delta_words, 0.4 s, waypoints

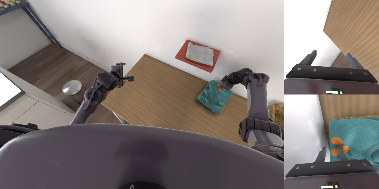R 610 638 419, 24 92 30, -56 39 -73, 36. L -116 485 404, 16 64 75, -6 77 -64, 100. Base. Camera 722, 0 88 47, 100 0 0

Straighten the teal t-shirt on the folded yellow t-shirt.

R up 5 L right 0 B500500500
